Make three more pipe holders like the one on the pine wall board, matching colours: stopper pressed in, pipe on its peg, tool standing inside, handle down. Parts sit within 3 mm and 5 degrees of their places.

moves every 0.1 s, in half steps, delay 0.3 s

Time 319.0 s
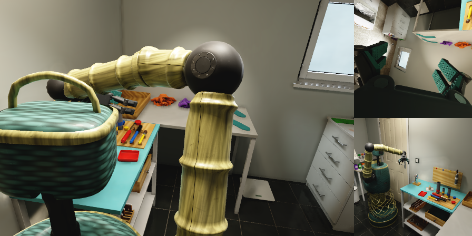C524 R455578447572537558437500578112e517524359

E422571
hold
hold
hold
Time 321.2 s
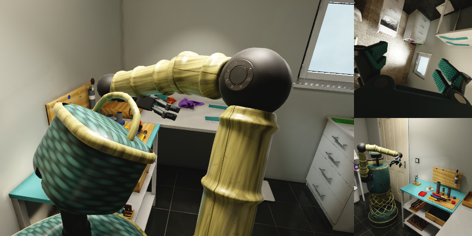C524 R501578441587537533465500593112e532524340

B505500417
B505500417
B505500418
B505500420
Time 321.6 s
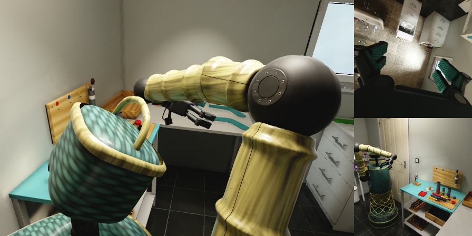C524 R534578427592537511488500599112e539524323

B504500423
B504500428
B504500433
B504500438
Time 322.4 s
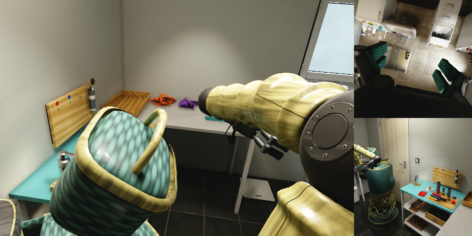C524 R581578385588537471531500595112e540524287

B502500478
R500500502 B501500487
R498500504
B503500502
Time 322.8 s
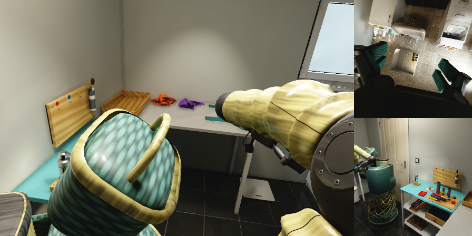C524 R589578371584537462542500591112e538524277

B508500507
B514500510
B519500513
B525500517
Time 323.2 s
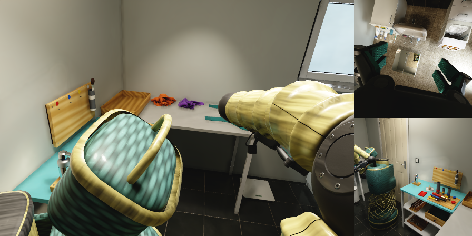C524 R590578371584537461542500591112e538524276

B530500521
B534501524
R500500502 B539501528
B544501530
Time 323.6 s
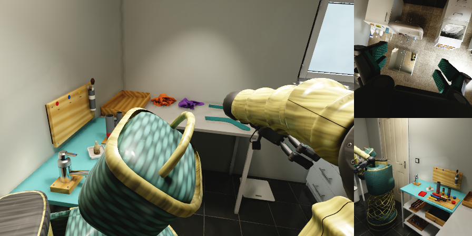C524 R596578379586537465538500592112e547524281

B548501533
B552502537
B556502540
B559502541
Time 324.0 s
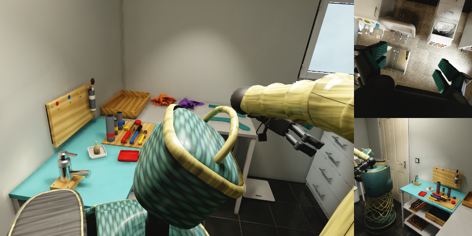C524 R606578395588537472530500595112e564524293

B562502544
B566503547
B568503549
R499502504 B570503549
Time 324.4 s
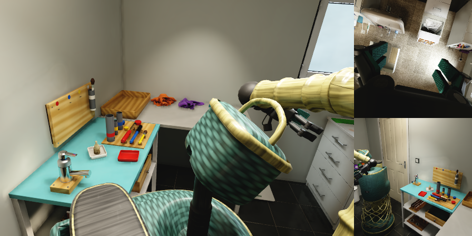C524 R618578420591537483519500598112e588524313

B572503550
B574504552
B575504553
B575504552
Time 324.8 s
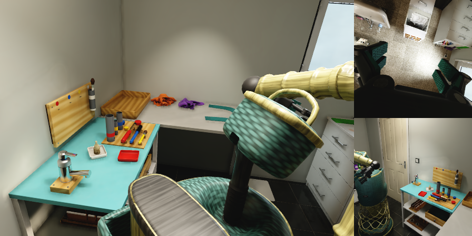C524 R628578451593537496504500600112e614524341

B575504552
B576504552
B576504552
B574504552
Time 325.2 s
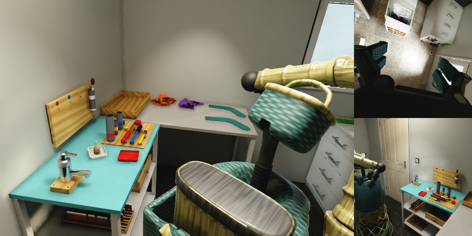C524 R634578487592537511488500599112e637524375

B573504551
B571504549
B569503547
B567503546
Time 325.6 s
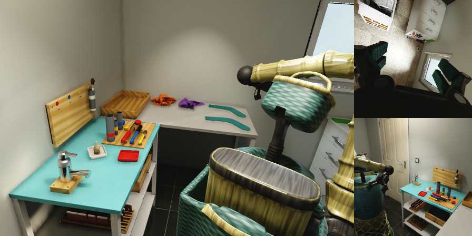C524 R634578523589537526472500596112e655524413

B565503546
B561503543
R500500500 B558503540
B554503537
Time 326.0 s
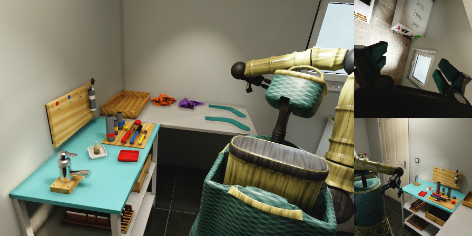C524 R629578555584537539459500591112e666524450

B551502534
B546502530
B542502528
B537501524
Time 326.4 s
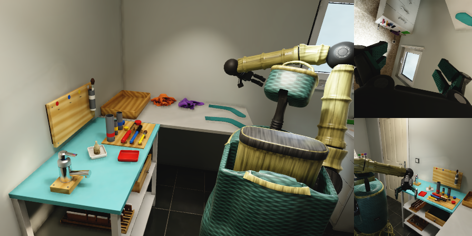C524 R621578581579537549448500585112e671524483

B533501519
B528501517
R501498497 B522501513
B517500509
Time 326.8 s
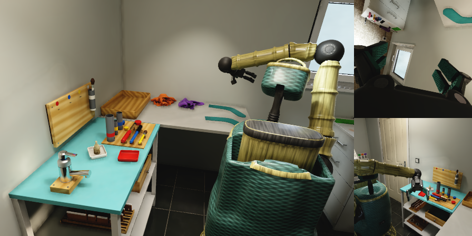C524 R614578600575537555441500580112e672524507

R502498496 B512500506
B507500504
B502500504
B500500508
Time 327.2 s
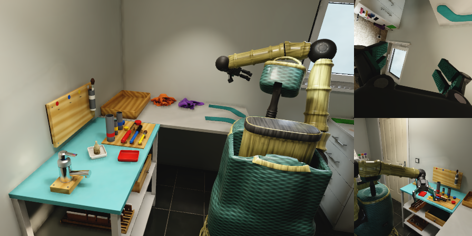C524 R610578608572537558437500578112e672524520

B499500514
B499500520
R498500501 B500500526
R497500499 B500500532
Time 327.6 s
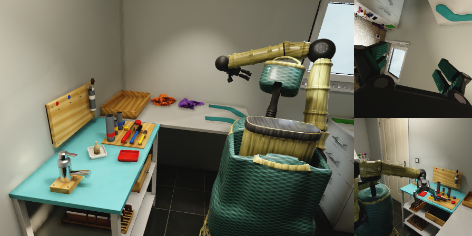C524 R609578609571537559436500577112e672524522

B500500538
R497500499 B500500543
B500500548
B500500554
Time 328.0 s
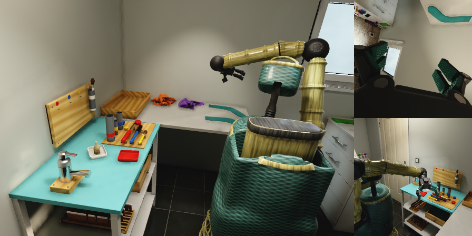C524 R597578609566537565430500572112e667524526

B500500559
B499500564
B499500568
B500501572
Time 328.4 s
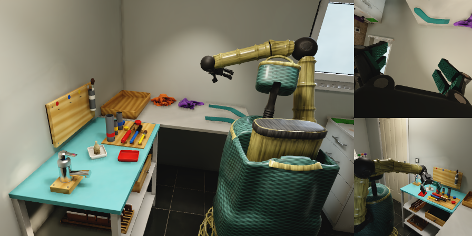C524 R575578606556537574420500560112e658524534

R498500500 B500501575
B500501578
B499501581
B499501582
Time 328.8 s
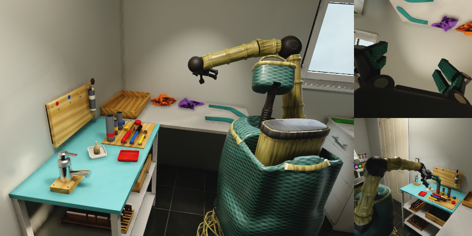C524 R547578596540537584410500543112e643524543

R500500498 B500501585
B500501586
R498500500 B499501586
B499501586
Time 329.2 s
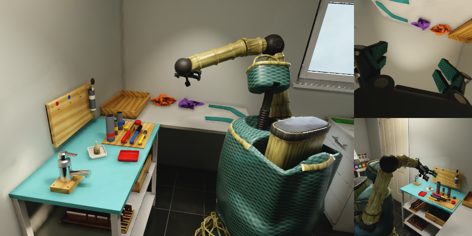C524 R518578578518537591402500520112e624524549

B500501586
B500501585
B499501583
B499501582
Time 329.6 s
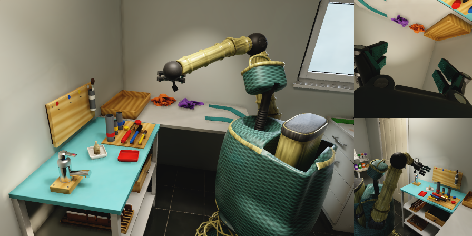C524 R492578551494537593400500494112e602524551

B499501580
B499501577
B499501574
B499501570
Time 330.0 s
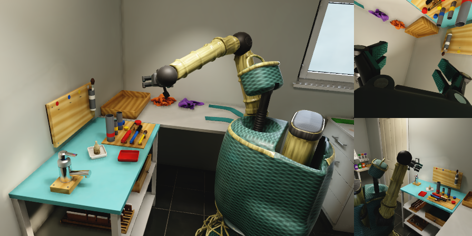C524 R475578520472537588405500470112e581524547

B499501565
B499501561
R501500502 B499501557
B499501552
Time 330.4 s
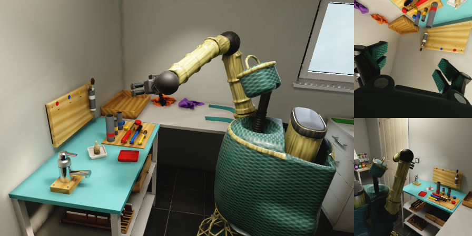C524 R466578490453537580413500450112e564524539

B499501546
B499501540
B499501534
R501500502 B500501528
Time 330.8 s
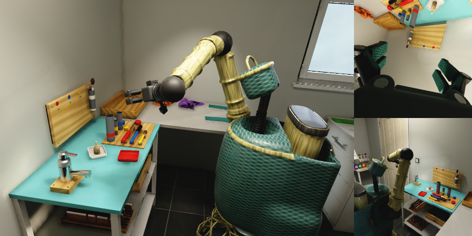C524 R464578466441537571423500436112e552524530

B500501522
B499501515
R499498503 B499501508
R501498502
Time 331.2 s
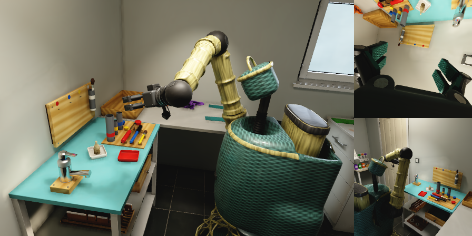C524 R465578453434537565430500429112e546524524

hold
hold
hold
R500498500 B500500500
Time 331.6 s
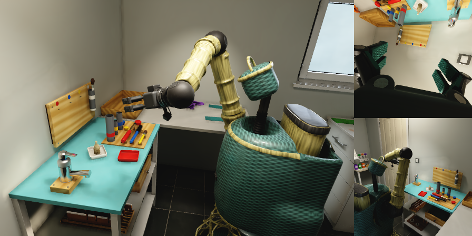C524 R465578450433537564431500428112e544524523

R500492500e500492500
R500482500e500482500
R502470499e500470500
R500462500e500462500
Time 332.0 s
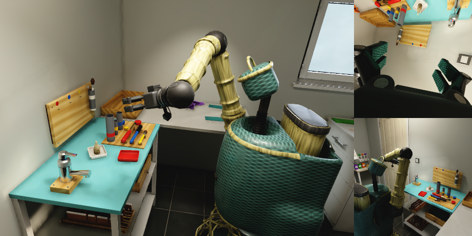C524 R465578450433537564431500428112e544524523

R500452500e502456499
R500448500e503456501
R502450499e503458501
R500458500e500460500
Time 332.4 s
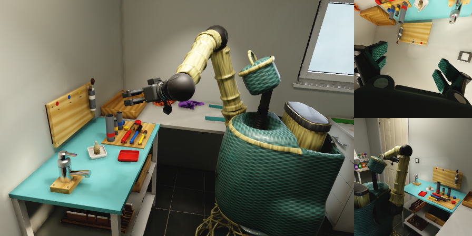C524 R465570450433537564431500428112e545519523

R500460500e500460500
R500458500e500460500
R500460500e500460500
R500462500e499460498
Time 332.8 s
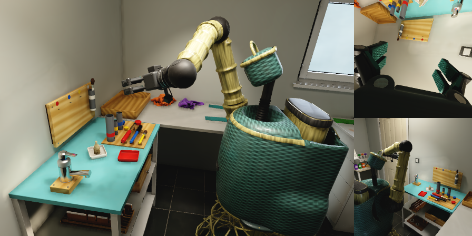C524 R465560450433537564431500428112e545509523

R499460498e499460498
R499460498e499460498
R502460499e500460500
R500462500e500460500
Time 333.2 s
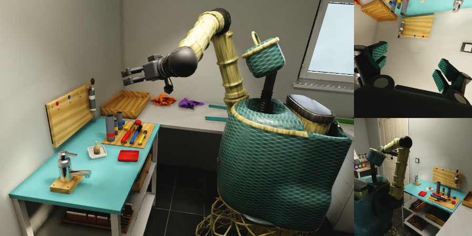C524 R465552450433537564431500428112e545501523

R500460500e500460500
R500460500e500460500
R502460499e500460500
R500460500e500460500
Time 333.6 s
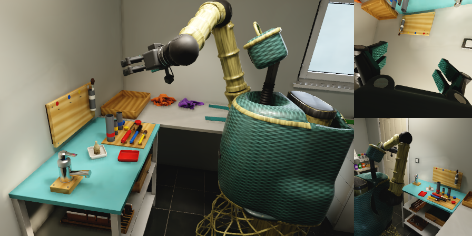C524 R465543450433537564431500428112e545492523

R500460500e500460500
R500460500e500460500
R500460500e500460500
R500464500e497460499
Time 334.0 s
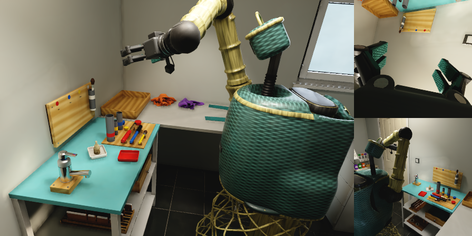C524 R465534450433537564431500428112e545484523

R500474500e495462498
R500486500e497476497
hold
hold
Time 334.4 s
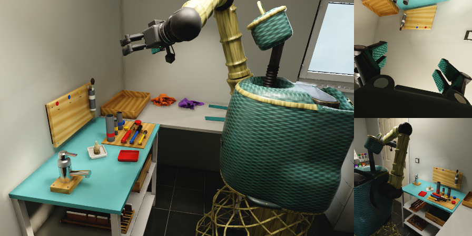C524 R465526450433537564431500428112e545475523

hold
hold
R502498499
R499508512
R494532545495504498500
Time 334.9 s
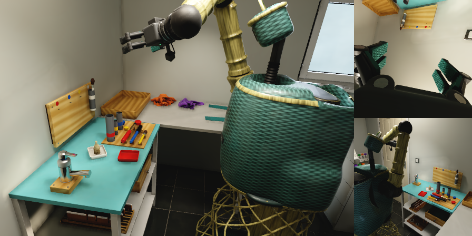C524 R465526450433537564431500428112e544472523

R488554576490508498496
R484566595488508499500
R483570602489510496494
R487572601489510496500e477522585
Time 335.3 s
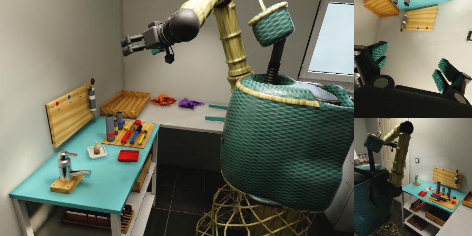C524 R465530456434539564430499429112e544472526

R486572599488510497500e476526586
R485574601485512496500
R485572601482514495496
R487572601482516495500
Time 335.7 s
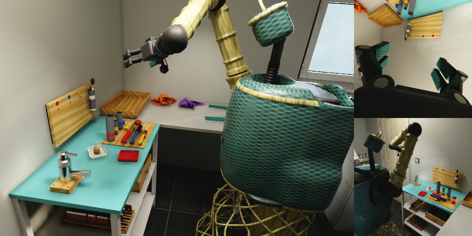C524 R461545477439545565425494434106e540476543

R488572600478520495500
R488574600474522492500e485550601
R488572600470524492496e489558606
R487574602467528491500e495564610
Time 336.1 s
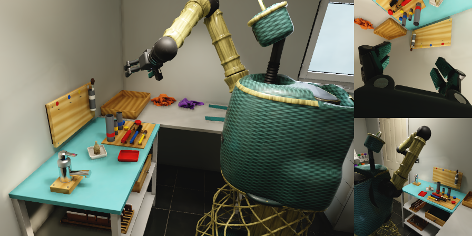C524 R458561500447555565418489443102e536482561

R488572600463530491500e503570613
R489572597460532490500e511578616
R490572599458534490496e519584614
R491574601458536490500e525590612
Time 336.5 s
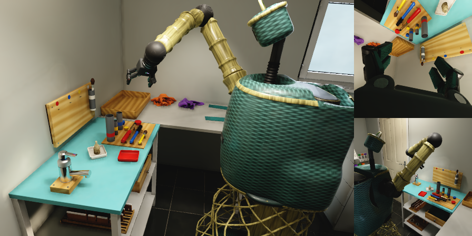C524 R456577521463573558408483464098e534494584

R488574598458534490500
R487576596463530491500
R485574597467526491496
R484574595471524494500
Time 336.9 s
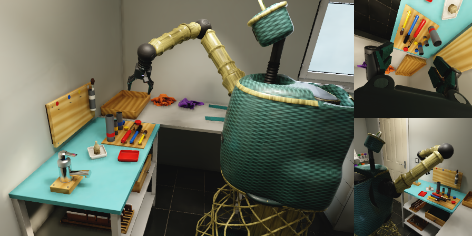C524 R453593543482590540402483494094e537512609

R481574594475522494500
R481576592480518496500e529580555
R478578591483514497496
R477578594488510497500
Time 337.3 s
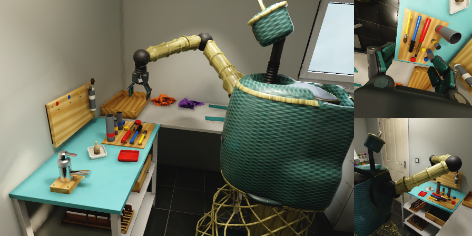C524 R450610564494598519402491517090e545531627

R476578592490508498500
R475578590493506499500
R473578589496506500496
R474578591496506502500
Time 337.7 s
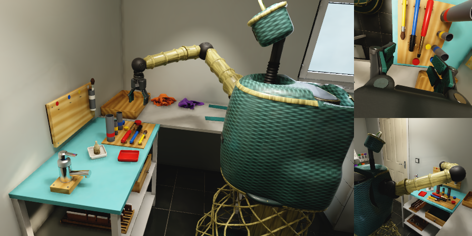C524 R445627584499600507404497527086e550547637

R475576589496504502500
R477568579496504500500
R482552561
R489524529
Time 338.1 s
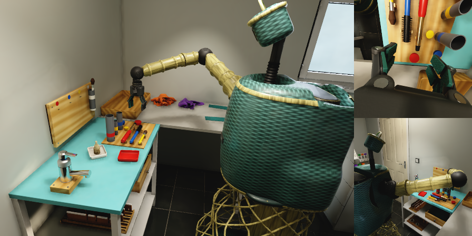C524 R440644604500600502405499532082e551556640

hold
R500494496
hold
hold
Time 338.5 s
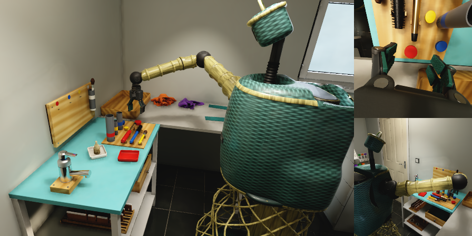C524 R436654615501600499406501533082e549561641

hold
R498496496
hold
hold
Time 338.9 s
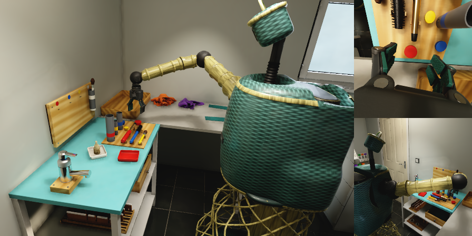C524 R437653615500600500406500533082e549561641

hold
R505532506500500500492
R510564513500500500486
R513580518e502532508
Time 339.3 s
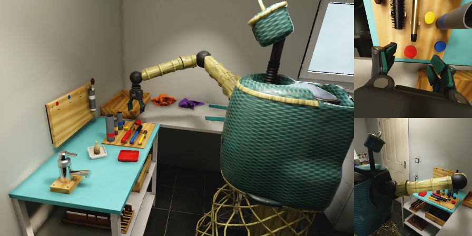C524 R436653614500600500406500533082e549561641

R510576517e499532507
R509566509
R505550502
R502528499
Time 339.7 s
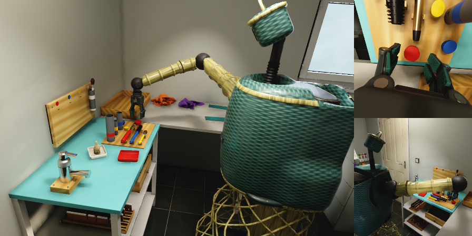C524 R438666617500600500406500533068e549565642

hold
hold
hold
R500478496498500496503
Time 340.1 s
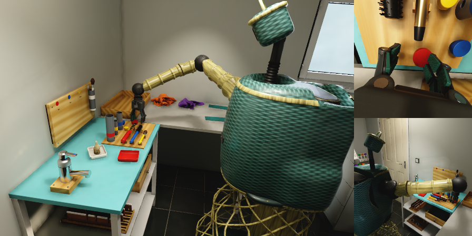C524 R439674618499600501406499533068e547568642

R500448491498500496511
R494428483
R494432478
R494458483
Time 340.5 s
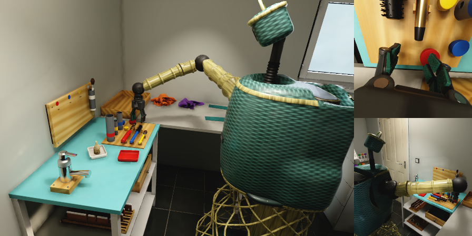C524 R439671618499600500406499533068e548568642

hold
R502500499
R502500499
hold
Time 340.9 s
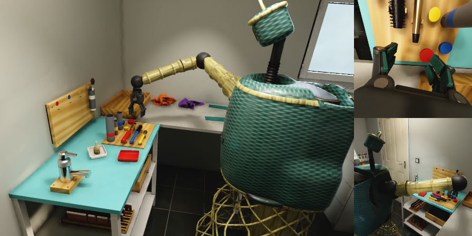C524 R438660615500600500406500533080e549564642

hold
hold
hold
hold
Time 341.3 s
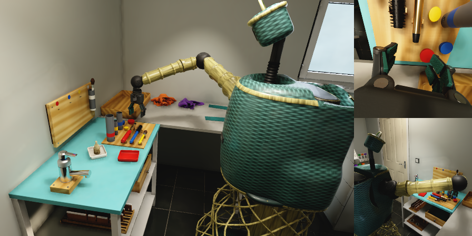C524 R438660615500600500406500533079e549564642

hold
R480514509500528500495
R458532519500556500489
R445544525500566500500
R449546523500564500500
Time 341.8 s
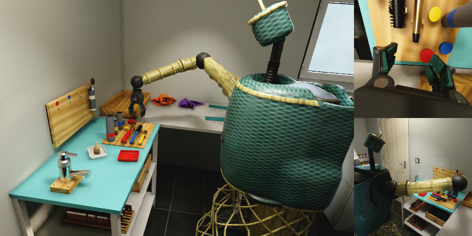C524 R438660615500600500406500533079e549564642

R467546515500544500500
R485544507501520502500
R496528502
hold
